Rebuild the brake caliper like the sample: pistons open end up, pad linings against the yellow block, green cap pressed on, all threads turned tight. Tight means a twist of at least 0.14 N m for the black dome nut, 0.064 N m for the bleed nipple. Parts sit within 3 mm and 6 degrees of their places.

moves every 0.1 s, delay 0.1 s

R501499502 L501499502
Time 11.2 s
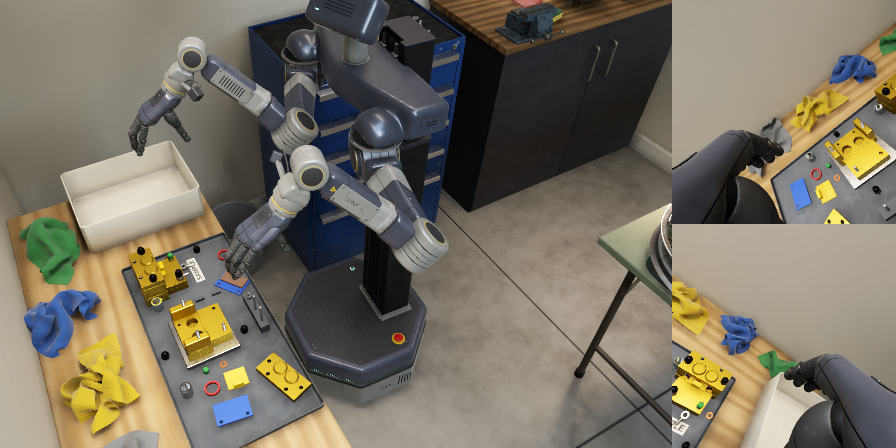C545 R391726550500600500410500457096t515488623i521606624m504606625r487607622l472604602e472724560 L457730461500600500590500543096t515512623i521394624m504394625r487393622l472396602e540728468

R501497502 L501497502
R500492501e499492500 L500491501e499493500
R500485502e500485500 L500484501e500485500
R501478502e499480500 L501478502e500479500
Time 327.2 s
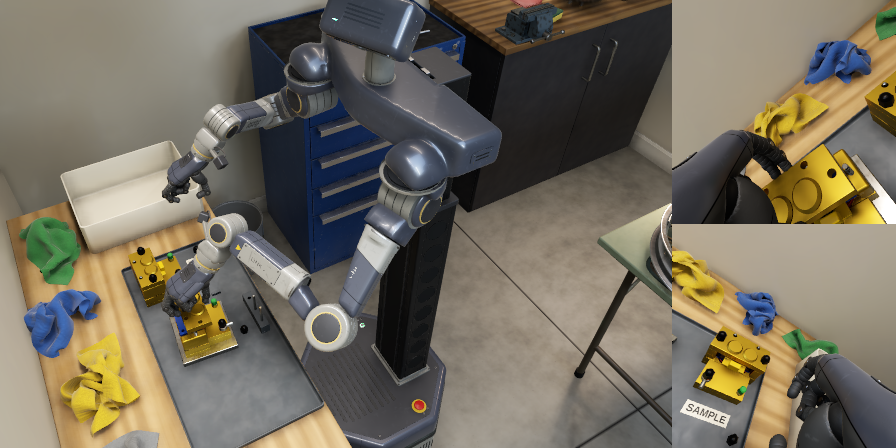C545 R402764541499600499405499468025t516519607i516575608m506543574r490540566l479539560e455746616 L411778469501600500591499541052t515488625i523421626m506421625r490458556l478458551e495746429

L494507501
L499503500t501464491i499518497r499499500
L501500499
hold
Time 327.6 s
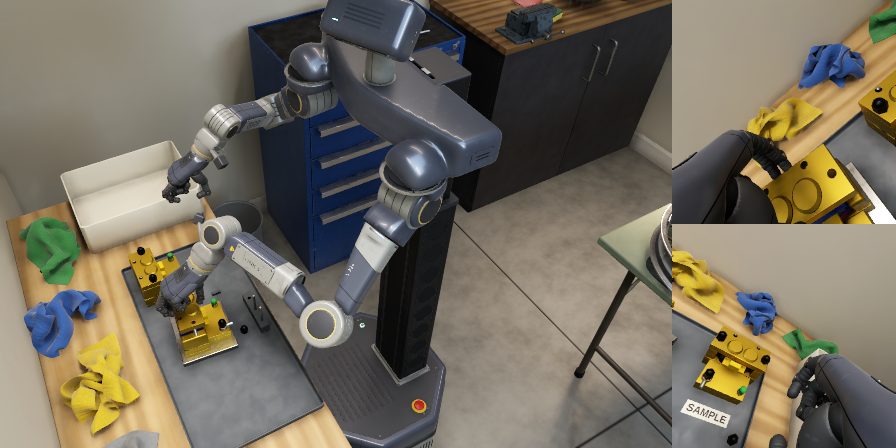C545 R403764541499600499405499468025t516519607i516575608m506543574r490540566l479539560e455746616 L409781470500600500592500540052t515488624i523421626m506421625r490457556l478458551e493745430

hold
hold
L501501500
L501504500500499501500
L501506500
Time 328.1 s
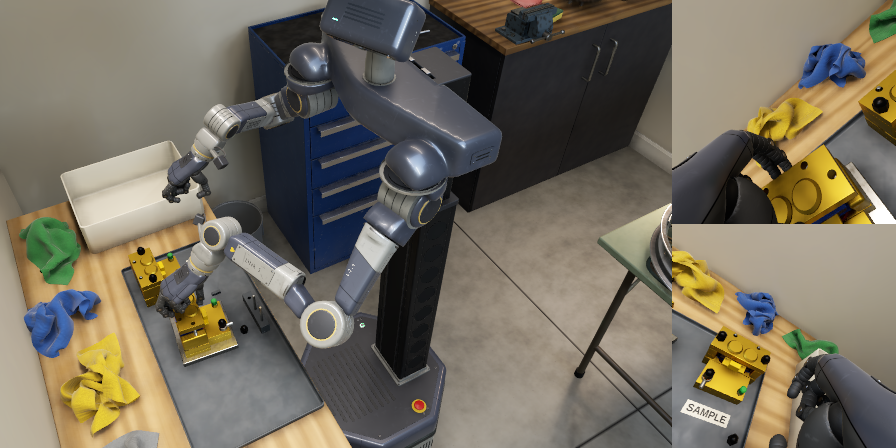C545 R403764541499600499405499468025t516519607i516575608m506543574r490540566l479539560e455746616 L408782470500600500592500540052t514488624i524421626m506421625r489457556l478458551e493745430

L501508500
L501510499
L501510499
L502508500
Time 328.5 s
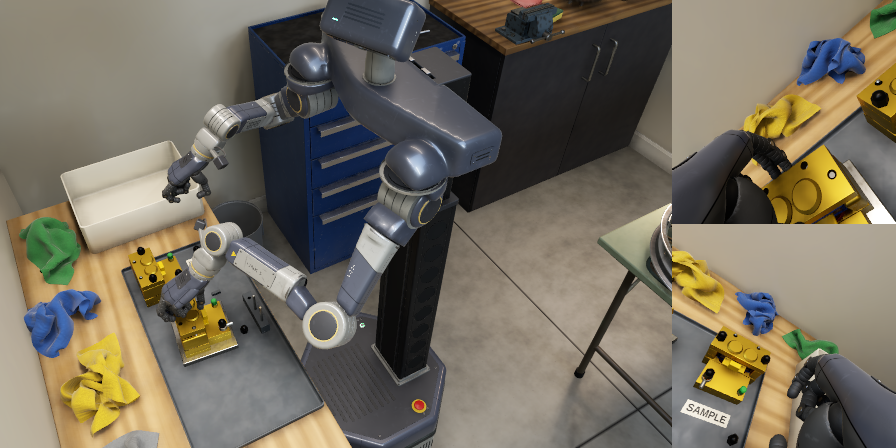C545 R403764541499600499405499468025t516519607i516575608m506543574r490540566l479539560e455746616 L408786469500600500591501540052t514488624i524421626m506421625r489457556l478458551e494747431

L502505500
L501502500
hold
hold
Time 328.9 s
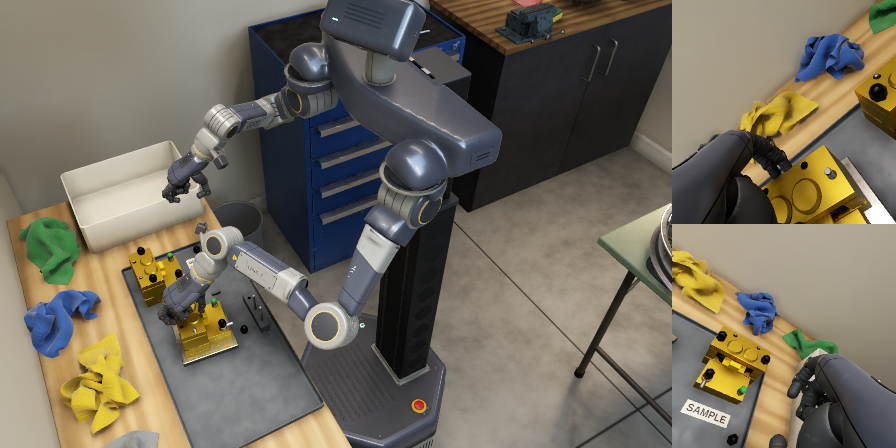C545 R403764541499600499405499468025t516519607i516575608m506543574r490540566l479539560e455746616 L408789470500600500591501540052t514488624i524421626m506421625r489457556l478458551e495749432

hold
Rt500499501i500501502
Rt501495508i499507510
Rt502485515i498519516
Rt500475515i499525513
Rt499475509i500519507
Rt500483502
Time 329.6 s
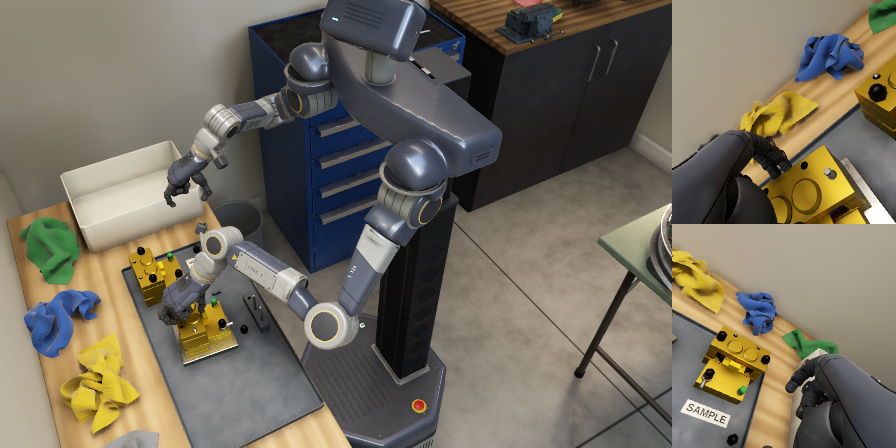C545 R403764541499600499405499468048t518506621i514593623m506543574r490540566l479539560e455746616 L408789470500600500591500540052t514488624i524421626m506421625r489457556l478458551e495749432

Rt499493499i501505499
Rt498497499
hold
Rt499499500
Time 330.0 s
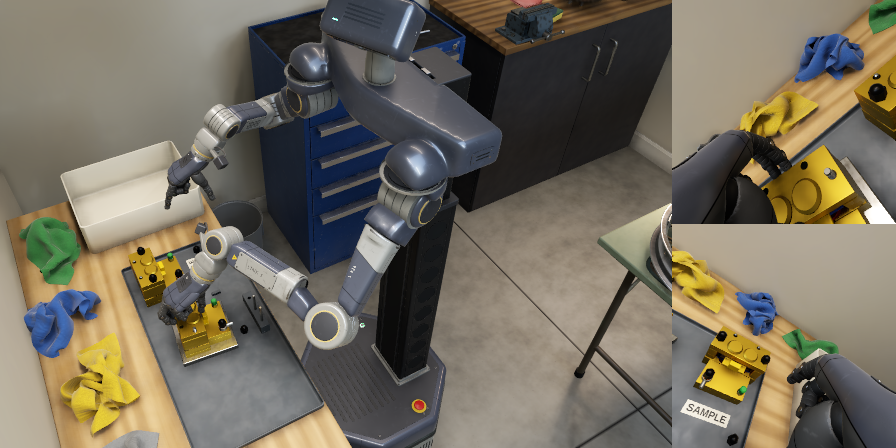C545 R403764541499600499405499468070t516489623i515604624m506543574r490540566l479539560e455746616 L408789470500600500591500540052t514488624i524421626m506421625r489457556l478458551e495749432

Rt500511502i500488502 Lt502476496i499512498m500513497
Rt500517502i499481502 Lt500494500i500503500m500503500
Rt500515501 Lt500501500i500499500m500499500
Rt500510499i500487500 Lt500502500i500497500m500498500
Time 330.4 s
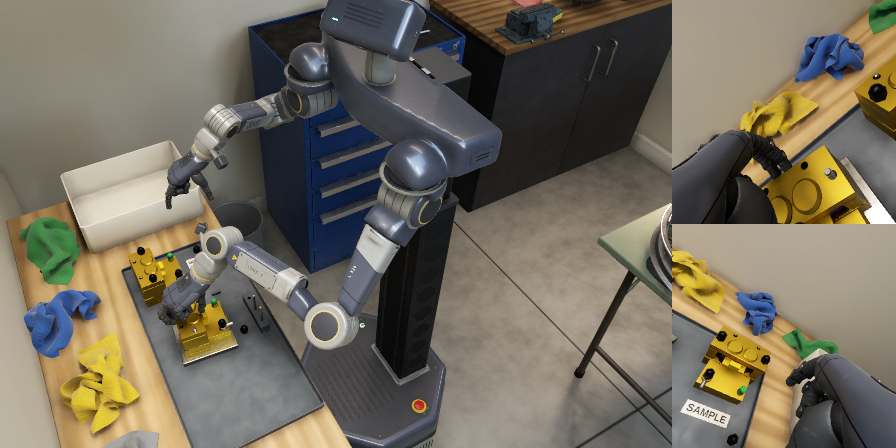C545 R403764541499600499405499468058t515497625i515595625m506543574r490540566l479539560e455746616 L408789470500600500591501540053t514489625i524421626m506421625r489457556l478458551e495749432

Rt500509499i500489500 Lt500502500i500496500m500496500
Rt500514500i500488500 Lt500505500i500495500m500495500r500500501l500500501
Rt500514500i500488500 L501500499t501506500i500494500m500493500r500502503l500502504
Rt500511500i500488500 Lt501503500m500496500r501503504l500501503
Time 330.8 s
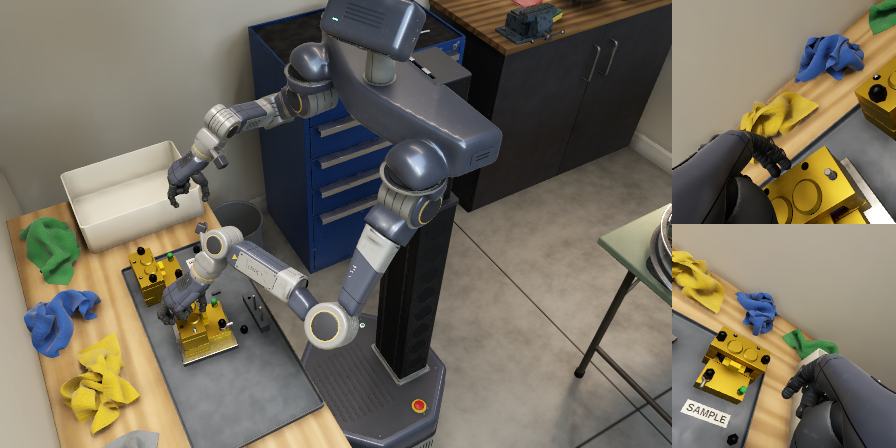C545 R403764541499600499405499468036t515511624i515579625m506543574r490540566l479539560e455746616 L408788470499600500591501540060t514492625i524417626m506417625r489457556l478458551e495748432

Rt500509500i500488500 Lr500502506l500501504
Rt500509500i500494500 L502500500t500499500r500500504
Rt500509500i500495500 Lt500499500r500500503l501502504
Rt500505499i501492498r500500499l500500499 Lt500499500r500500502l501502503
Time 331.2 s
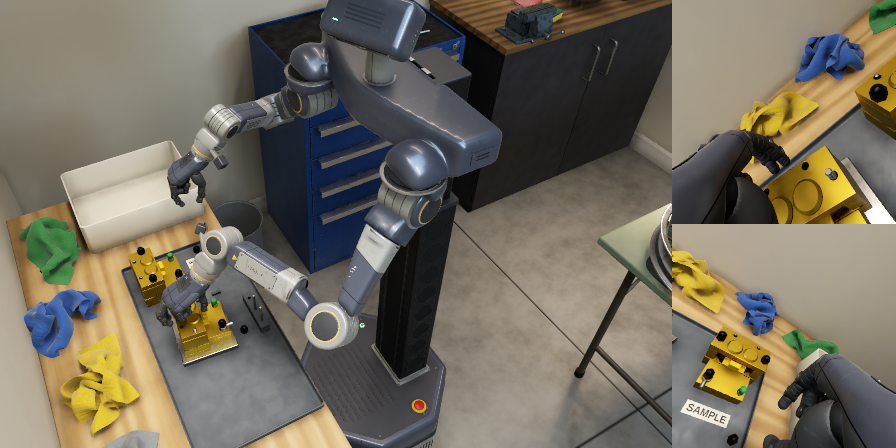C545 R403764541499600499405499468016t515524624i515565626m506543574r490540566l479539560e455746616 L408789469500600500591501540067t515495625i524413626m506413625r490460562l478459555e495749432

Rt500499500i500498500r499500500l500500499 Lr500500502l501501503
Rt501503499i501495499r499500500l500500499 Lt500499500r500500502
Rt501515496i502488496m500500498r500501498l500500499 L501497500r500500502
Rt500503500i500502500m500500501r501500500l500500501 L501492500
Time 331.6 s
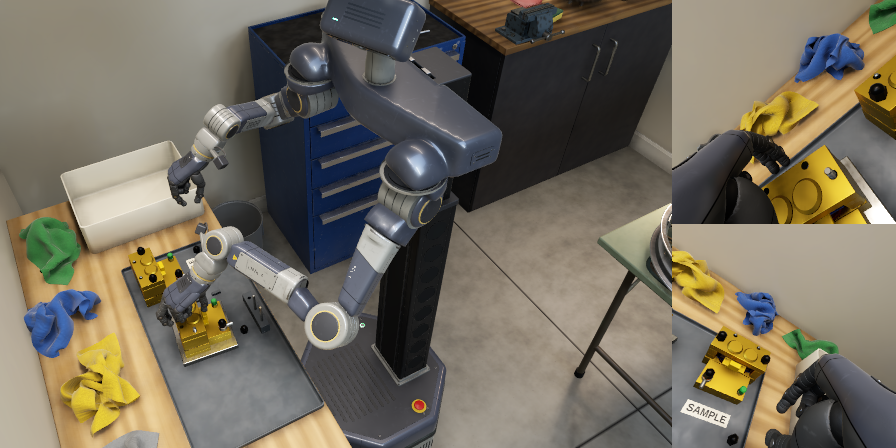C545 R403764541499600499405499468010t515528624i516561625m506543574r490540566l479539559e455746616 L408789469500600500591501540067t515494625i524412626m506413625r490460565l479461559e495749432

Rt499498501m500500501 L503487498
Rm500500501r500500501 L510482493500499500500e502495492
R503500498t500497501i499504501 L519481486500497500500e510497488
R508502492 L528484478500494500500e521503487
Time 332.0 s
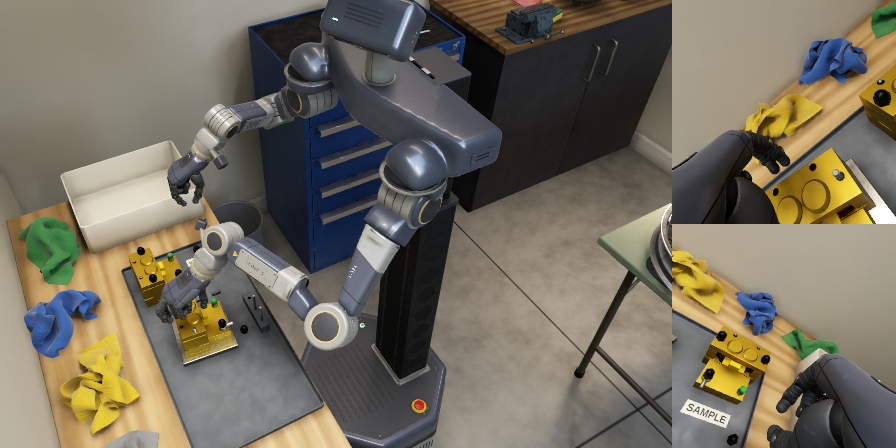C545 R403764541499600499405499468007t515531624i516562625m506543575r490540566l479539560e455746616 L410783468499600500591501541066t515494625i524412626m506413625r490460566l479461559e495747430

R515506484 L536488471500492500500e530507486
R523511473500500501500 L542491467500492500500e538509486
R530515464 L545493465500492500500e543510489
R536517458500500501500 L545493463500491499500e546509492
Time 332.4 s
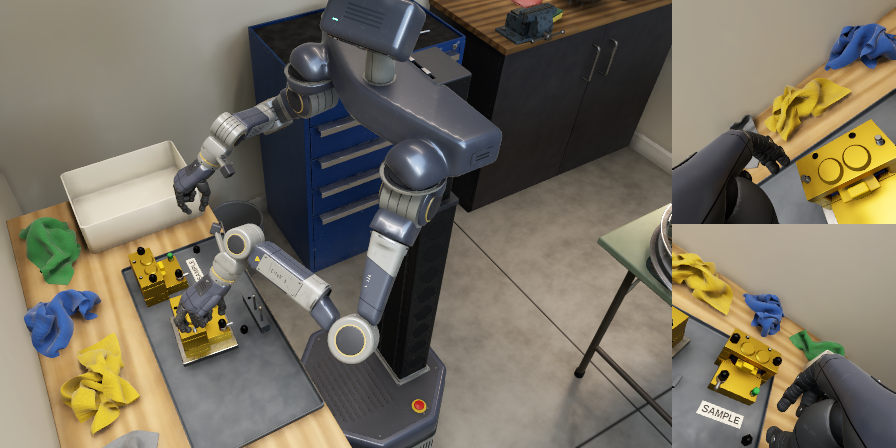C545 R408767534499600499405498468008t515531624i515563625m506544574r490540566l478539560e453749612 L424778456499600500586501550066t515494625i524412626m506413625r490460566l479461559e508750424

R538518456 L545494464500491499500e546508495
R538519455500500501500 L546494465500491500500e548506498
R538520455 L546493464500491500500e549504501
R539519455499500501500 L545493464499491499500e548501504
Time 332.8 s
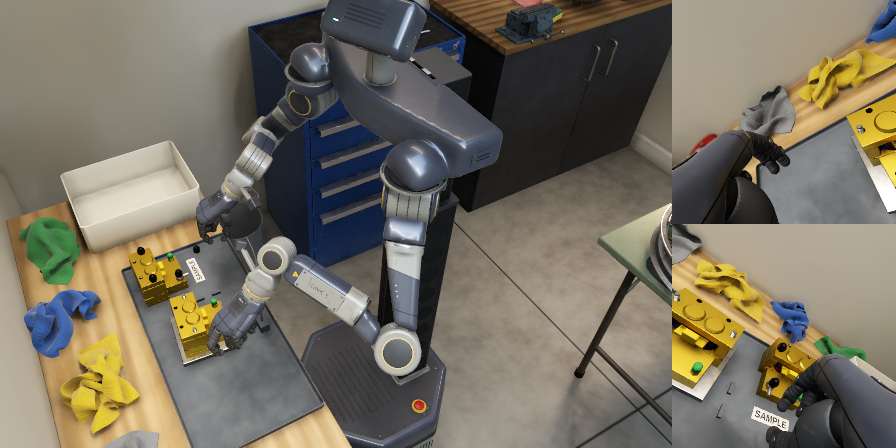C545 R424775514497600499405497468008t515531624i515563625m506544574r490540566l478539560e446757594 L444775440498600500578501562066t515494625i524412626m506413625r490460566l479461559e530754422

R538519456 L543494466499491499500e545499507
R535517460499500501500 L538494471500492499500e540498508
R530515466 L531495476500494500500e532497508
R521511476 L522496483500496500500
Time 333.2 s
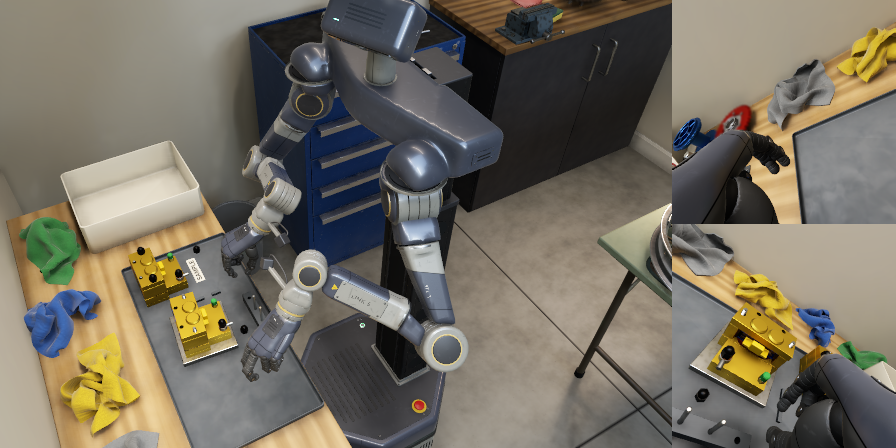C545 R440784494496600499405495469008t515531624i515563625m506544574r490540566l478539560e448764573 L463772425499600500570501572066t515494625i524412626m506413625r490460566l479461559e551754425

R512506486 L513497490500497499500
R506502495 L505498497
hold
hold
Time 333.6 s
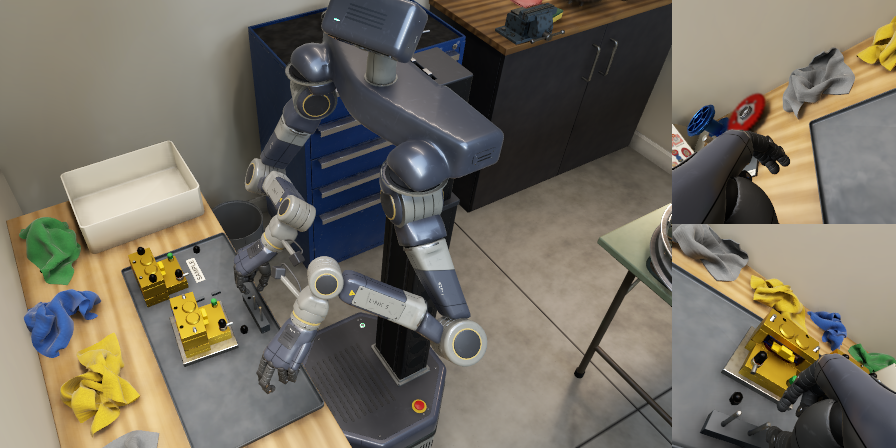C545 R446787487495600499405495469008t515531624i515563625m506544574r490540566l478539560e450766565 L469771420499600500566501575066t515494625i524412626m506413625r490460566l479461559e558753427

hold
hold
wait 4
R500499501 Lt500503500i499496500m500508498
Lt500509500i496490500m499524488
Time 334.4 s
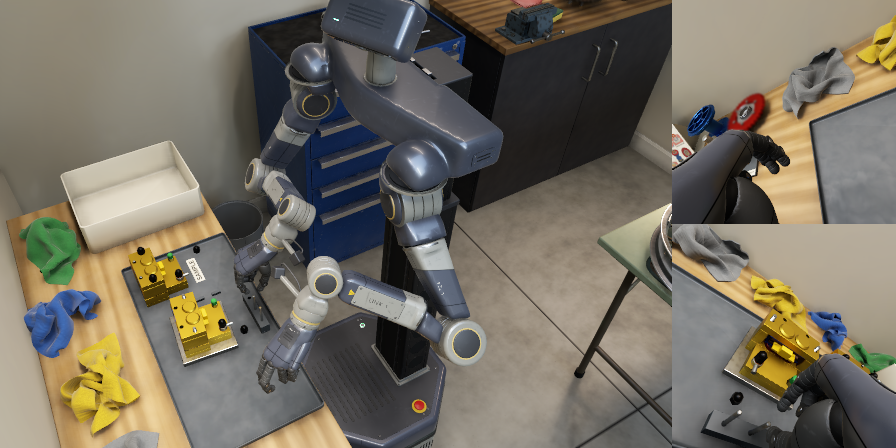C545 R446787487496600498405495469008t515531624i515563625m506544574r490540566l478539560e450766565 L469771420499600499566501575066t515494625i524412626m506413625r490460566l479461559e557753427

R500500501 Lt500515499i494485499m499540466
Lt500515498i493486498m500533458
Li495492498m501519463
Lt500505499
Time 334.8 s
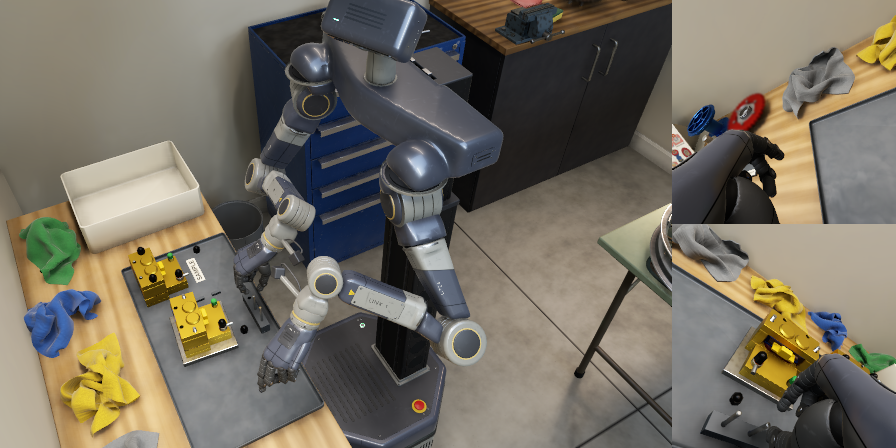C545 R446787487496600498405495469008t515531624i515563625m506544574r490540566l478539560e450766565 L469771420499600499566501575068t515507624i518397625m505451595r490460566l479461559e557753427

Lm501501492
Lm500501497
hold
hold
hold
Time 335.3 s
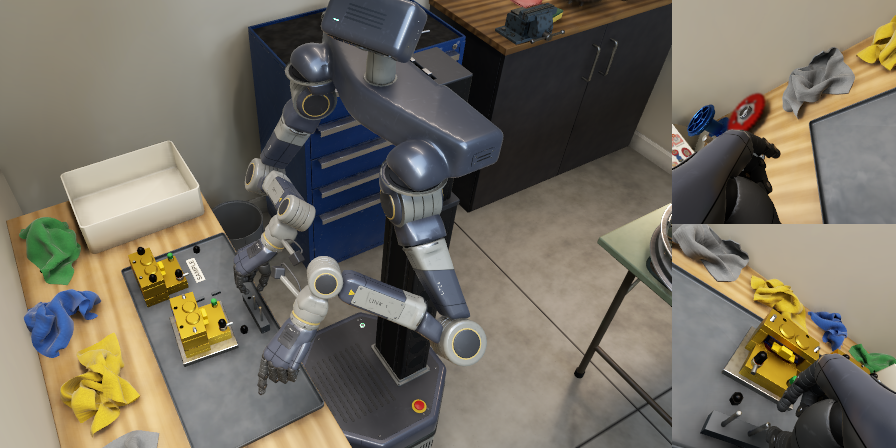C545 R446787487496600498405495469008t515531624i515563625m506544574r490540566l478539560e450766565 L469771420499600499566501575071t515512623i515395624m506457575r490460566l479461559e557753427

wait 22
R500504502500500501500
R500509503
R500512503
R500513502
